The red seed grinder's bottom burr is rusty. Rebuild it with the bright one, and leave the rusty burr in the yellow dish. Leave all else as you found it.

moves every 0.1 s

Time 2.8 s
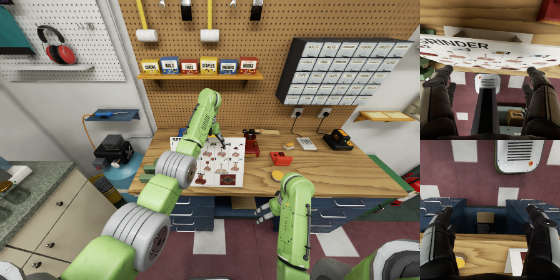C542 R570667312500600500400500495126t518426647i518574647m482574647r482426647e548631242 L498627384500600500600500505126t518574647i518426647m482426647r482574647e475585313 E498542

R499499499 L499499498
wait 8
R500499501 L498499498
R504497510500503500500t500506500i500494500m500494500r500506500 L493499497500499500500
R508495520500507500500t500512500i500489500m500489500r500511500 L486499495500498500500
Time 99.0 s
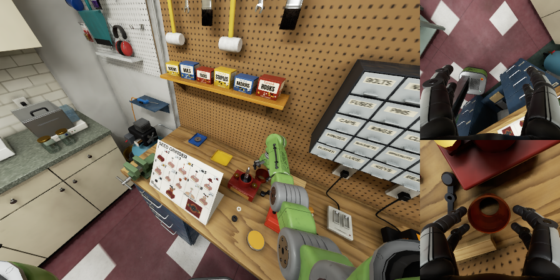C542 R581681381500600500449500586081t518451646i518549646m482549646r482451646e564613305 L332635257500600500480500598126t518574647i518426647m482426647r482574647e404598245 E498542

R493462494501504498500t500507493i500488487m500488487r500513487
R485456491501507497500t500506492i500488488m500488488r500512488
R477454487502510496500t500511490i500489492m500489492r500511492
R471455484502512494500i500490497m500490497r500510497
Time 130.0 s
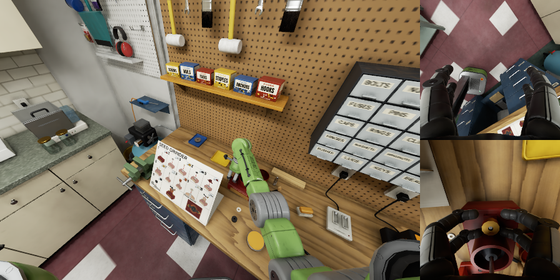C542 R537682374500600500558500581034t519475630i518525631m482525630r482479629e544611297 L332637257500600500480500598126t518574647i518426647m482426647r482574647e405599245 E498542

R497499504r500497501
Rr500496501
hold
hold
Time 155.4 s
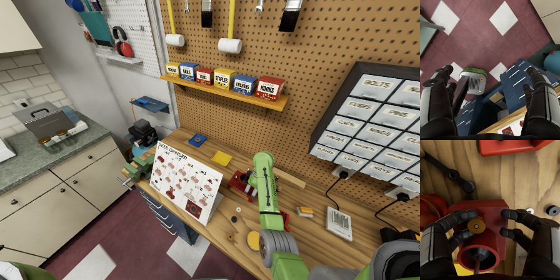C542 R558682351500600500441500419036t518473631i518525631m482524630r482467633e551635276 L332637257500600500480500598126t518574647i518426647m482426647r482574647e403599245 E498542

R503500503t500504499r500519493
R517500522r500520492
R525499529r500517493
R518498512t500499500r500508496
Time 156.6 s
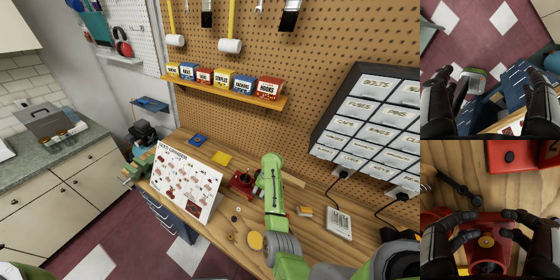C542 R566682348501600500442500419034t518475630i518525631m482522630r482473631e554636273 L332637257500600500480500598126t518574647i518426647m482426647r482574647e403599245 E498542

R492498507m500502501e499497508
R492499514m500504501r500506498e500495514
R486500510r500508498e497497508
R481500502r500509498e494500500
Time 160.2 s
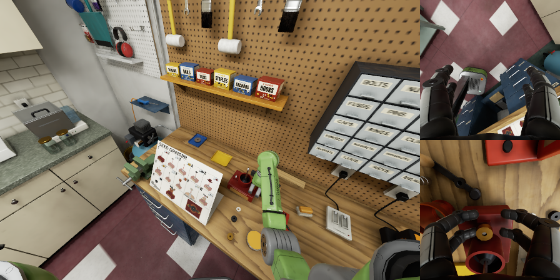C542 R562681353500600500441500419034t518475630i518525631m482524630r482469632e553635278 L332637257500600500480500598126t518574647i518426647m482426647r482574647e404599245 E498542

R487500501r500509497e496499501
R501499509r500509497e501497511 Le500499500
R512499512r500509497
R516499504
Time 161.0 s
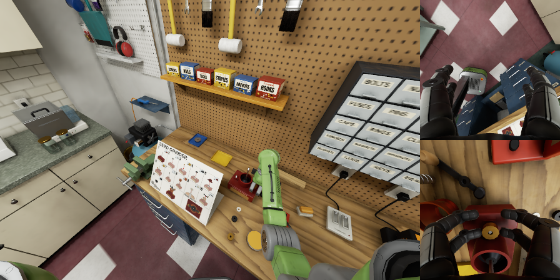C542 R565681354500600500442500419034t518475630i518525631m482524630r482477630e554634280 L332637257500600500480500598126t518574647i518426647m482426647r482574647e404598245 E498542

hold
Rr500499500
hold
R501500498500502500500
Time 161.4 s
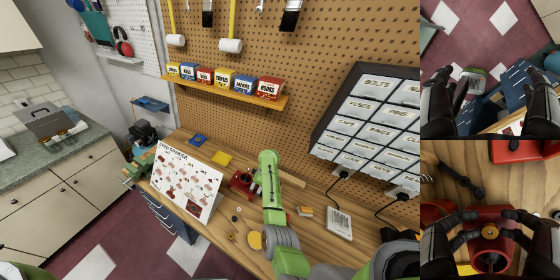C542 R565681355500600500441500419034t518475630i518525631m482524630r482475630e555634280 L332637257500600500480500598126t518574647i518426647m482426647r482574647e404598245 E498542

R500500497500509500500
R499500497500515500500
R499500496500517500500
R499500496501517500500
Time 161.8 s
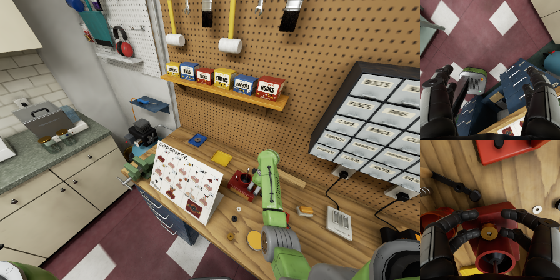C542 R564681353501600500426500432034t518475630i518525631m482524630r482475630e554634279 L332637257500600500480500598126t518574647i518426647m482426647r482574647e404598245 E498542

R500500497501516501500
R500500497500513501500
R501499499500507500500
R501500499
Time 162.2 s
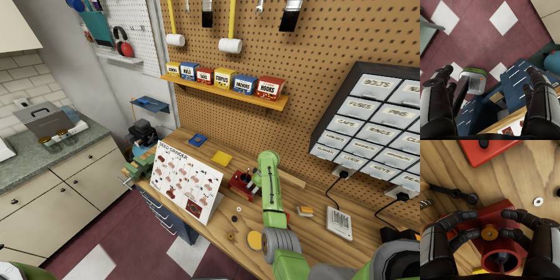C542 R564681353500600500417500444034t518475630i518525631m482524630r482475630e554633278 L332637257500600500480500598126t518574647i518426647m482426647r482574647e404598246 E498542

hold
Rt500505500i500496500m500496500r500504500
Ri500490500m500495500r500510500
Rt500504500i500495500r500505500
Rt500502500i500495500m500495500r500499500
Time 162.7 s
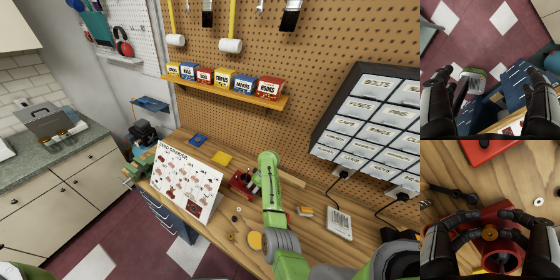C542 R564681353500600500417500444023t518480630i518518631m482521631r482479631e554633278 L332637257500600500480500598126t518574647i518426647m482426647r482574647e404598245 E498542

Rt500502500i500497500m500500501
Rt500502500i500497500m500501500
Rt500503500m500501500
Rt500504500
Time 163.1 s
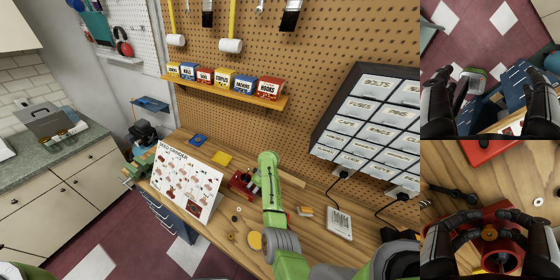C542 R564681353500600500417500444018t518482630i518516631m482521631r482477631e554633278 L332637257500600500480500598126t518574647i518426647m482426647r482574647e404598246 E498542

Rt500500499i500497498m500495498r500504498
Rt500501498i500494497m500492497r500508497
Rt500503497i500491495m500489495r500511495
Ri500492496m500489495
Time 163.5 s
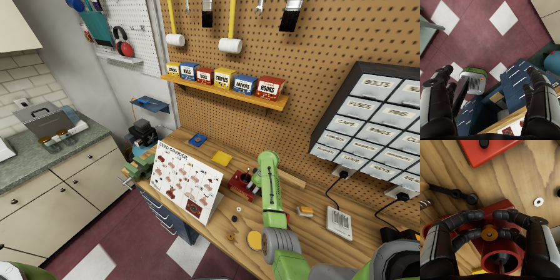C542 R564681353500600500417500444010t518485628i518510628m482519630r482478630e554634278 L332637257500600500480500598126t518574647i518426647m482426647r482574647e404598245 E498542

Ri500495498
Rt500501500i500498500
hold
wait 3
R501499500500494500500
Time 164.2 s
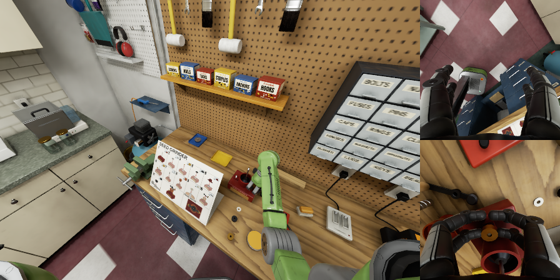C542 R564681353500600500417500444003t518487628i518506626m482519630r482479630e554633278 L332637257500600500480500598126t518574647i518426647m482426647r482574647e404598245 E498542

R502499500500487500500
R503499501500484500500
R503499501500484501500r500510496
R503499501500484500500
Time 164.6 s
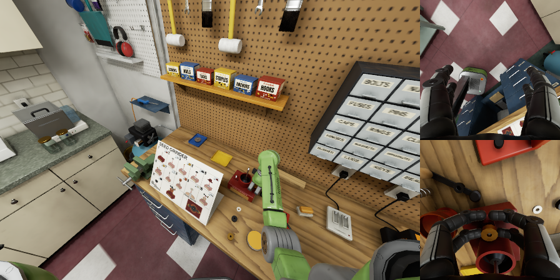C542 R564681354500600500430500429002t518487628i518506626m482518630r482479630e554634279 L332637257500600500480500598126t518574647i518426647m482426647r482574647e404598245 E498542

R502499500500485500500
R502497500500491500500
R501496500
R501496499
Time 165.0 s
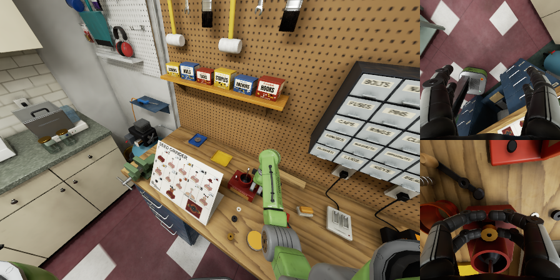C542 R565680354500600500441500420002t518487628i518506626m482518630r482478630e555633279 L332637257500600500480500598126t518574647i518426647m482426647r482574647e404598245 E498542

hold
R501499499
hold
hold
R501487499
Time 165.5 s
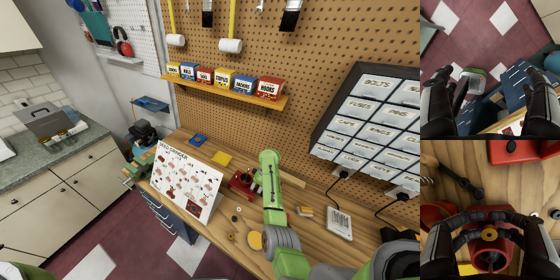C542 R565680354500600500440500420002t518487628i518506626m482518630r482478630e555633279 L332637257500600500480500598126t518574647i518426647m482426647r482574647e404598245 E498542

R500473499
R499457499
R497449497500501500500
R493449495
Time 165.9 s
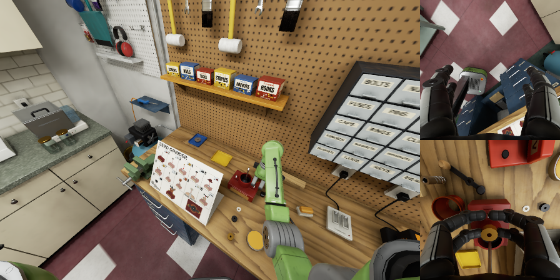C542 R564664354500600501440501420002t518487628i518506626m482518630r482478630e554626281 L332637257500600500480500598126t518574647i518426647m482426647r482574647e404598245 E498542

R487457492500502500500
R481472488
R475488483499501501500
R468506476499502501500
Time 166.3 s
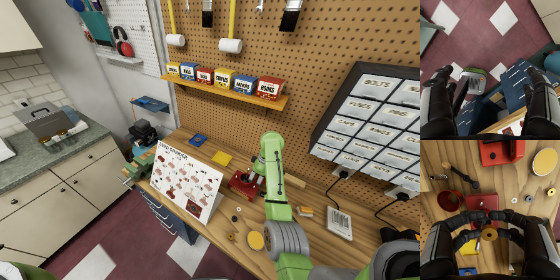C542 R556652349500600501439501421002t518487628i518506626m482518630r482478630e552618277 L332637257500600500480500598126t518574647i518426647m482426647r482574647e404598245 E498542

R463517470
R462526467499502500500
R463529467499503501500
R464532467499503501500
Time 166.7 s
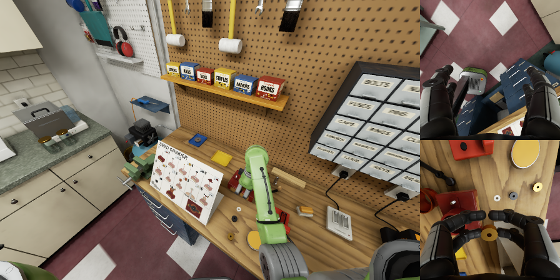C542 R541661337501600501436501423002t518487628i518506626m482518630r482478630e548624264 L332637257500600500480500598126t518574647i518426647m482426647r482574647e404599246 E498542

R465533467499503501500
R466533467
R467533466500502501500
R468534466500503501500
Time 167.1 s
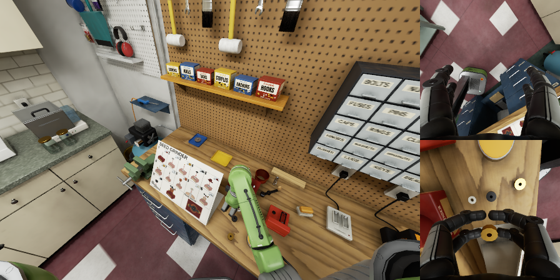C542 R526675323501600500433501426002t518487628i518506626m482518630r482478630e547631251 L332637257500600500480500598126t518574647i518426647m482426647r482574647e404599246 E498542

R469535466
R471536469500502501500
R475536473
R484532482
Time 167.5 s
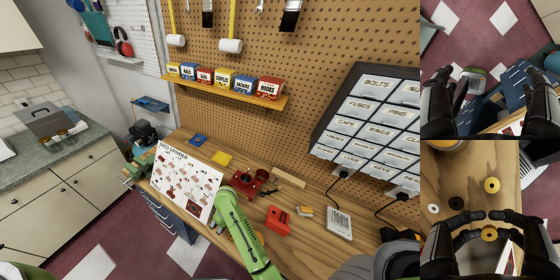C542 R514691310501600500431501428002t518487628i518506626m482518630r482478630e550636243 L332637257500600500480500598126t518574647i518426647m482426647r482574647e405599246 E498542

R493527491
R499519497
R501513499
R501506499
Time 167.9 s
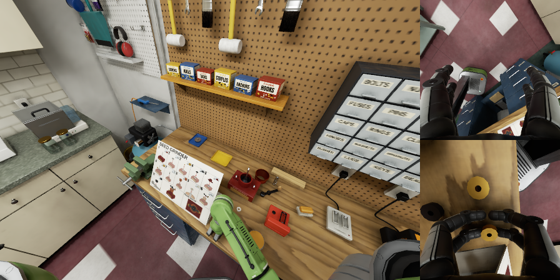C542 R511699308500600500431500428002t518487628i518506626m482518630r482478630e551638242 L332637257500600500480500598126t518574647i518426647m482426647r482574647e405599246 E498542

R501501499500500500500
R501500499
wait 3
R500501500
hold
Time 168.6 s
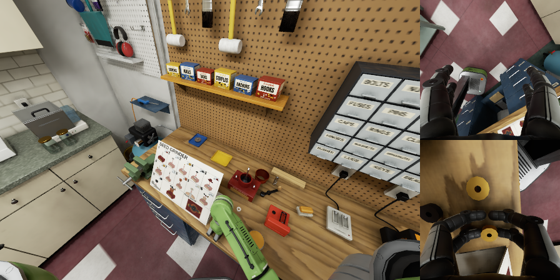C542 R512700308500600500431500428002t518487628i518506626m482518630r482479630e551639242 L332637257500600500480500598126t518574647i518426647m482426647r482574647e405599246 E498542

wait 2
Rt500499501i500502501m500492497r500508497
Rt500493502i500510503m500499499r500503499
Rt500487502i500519504m500507500r500496500
Rt500487503i500520504m500509501r500494501
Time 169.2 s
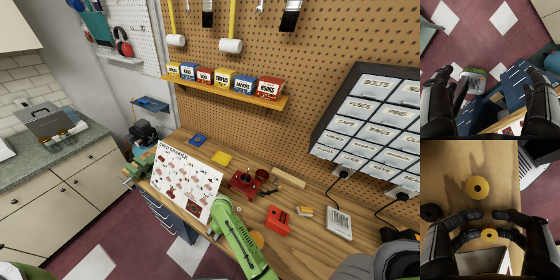C542 R511700308500600500431500428018t518480629i518514629m482520630r482478630e551639242 L332637257500600500480500598126t518574647i518426647m482426647r482574647e404599246 E498542

Rt500492501i500514502m500509501r500493501
Rr500496501
Rt500498500i500504500
Ri500498499m500498499r500503499
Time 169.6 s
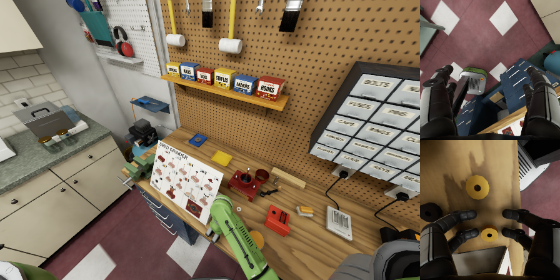C542 R511700308500600500431500428040t518472630i518527630m482528630r482472630e551639242 L332637257500600500480500598126t518574647i518426647m482426647r482574647e405599246 E498542

Ri500501500m500501500r500500501
hold
Rm500501501
hold
Rr500498500
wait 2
R501488500r500498500
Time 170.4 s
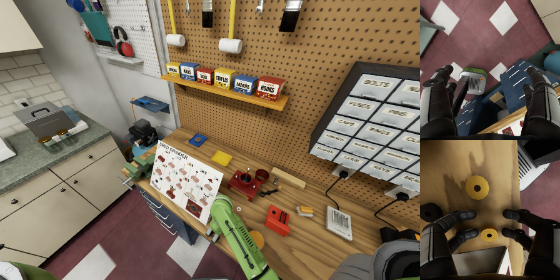C542 R511700308500600500431500428040t518472630i518528630m482528630r482472630e551639242 L332637257500600500480500598126t518574647i518426647m482426647r482574647e405599246 E498542

R501475500r500499501
R501469500
R501472499r500501500
R501482499
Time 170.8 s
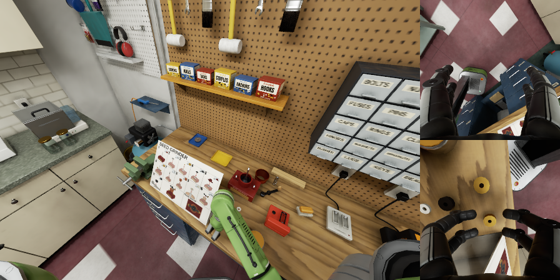C542 R511688308500600500431500428041t518472630i518528630m482528631r482471631e550635242 L332637257500600500480500598126t518574647i518426647m482426647r482574647e404598246 E498542

hold
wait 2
R501500500
Rt500495506i500505506m500505506r500495506
Rt500482514i500519514m500519514r500481514
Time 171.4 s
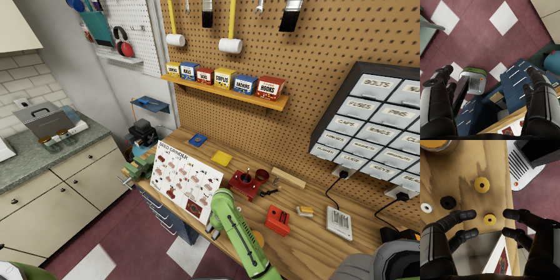C542 R511688308500600500431500428043t518470632i518530632m482530632r482471632e550635242 L332637257500600500480500598126t518574647i518426647m482426647r482574647e404598246 E498542

Rt500466516i500535516m500535516r500465516
Rt500467510i500538509m500538509r500462509
Rt500475502m500525502r500475502
Rt500487499m500511499r500489499
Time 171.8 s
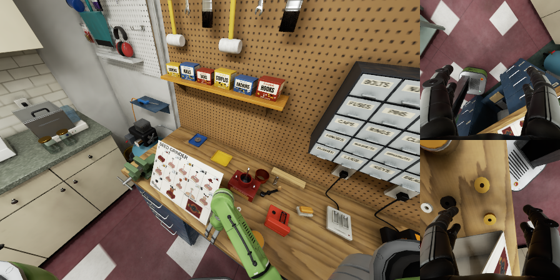C542 R511688308500600500431500428123t518432648i518571647m482571647r482429647e550635243 L332637257500600500480500598126t518574647i518426647m482426647r482574647e405598246 E498542

hold
Ri500501500r500499500
R501498500t500504500i500497500m500498500r500503500
R503490501t500510500i500491500m500492500r500509500
R506479504t500511500i500488500m500489500r500512500
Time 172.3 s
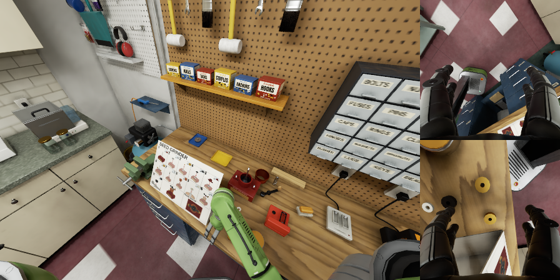C542 R511687308500600500431500428126t518429647i518571647m482572647r482429647e550634243 L332637257500600500480500598126t518574647i518426647m482426647r482574647e404599246 E498542

R512468512500501501500t500509500i500489500m500490500r500511500
R517462519t500507500i500489500m500490500r500511500
R522460525501502501500t500505500i500490500m500490500r500510500
R525461528501503501500t500505500i500496500m500491500r500504500
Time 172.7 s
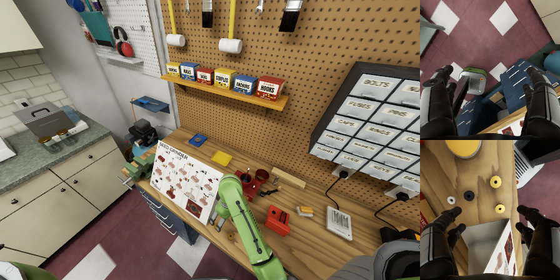C542 R518672316499600500430500429097t518442647i518555647m482557647r482445647e548629247 L332637257500600500480500598126t518574647i518426647m482426647r482574647e405599246 E498542

R526463530502504501500t500506500i500496500m500497500r500504500
R527465531503505502500t500504500i500499500m500501500r500499500
R528467532505507504500t500499500i500492500m500495500r500507500
R529469533507509505500t500498500i500499500m500499500r500501500
